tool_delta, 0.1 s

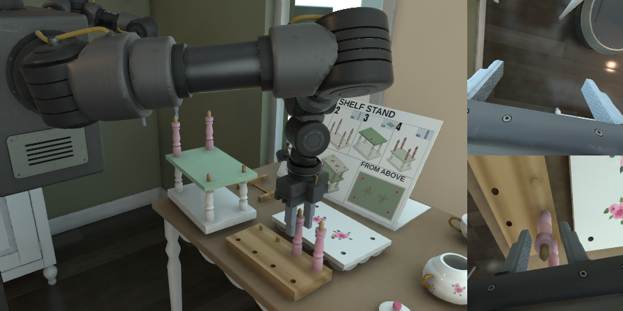R 144 470 743, 0 100 0, 80 0 60, 41. L -242 405 1290, 12 98 -16, -80 0 -61, 110. Base. Camera 567, 0 38 92, 100 -1 0

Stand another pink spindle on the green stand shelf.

R500499521499500500460 L500500500 B500500500
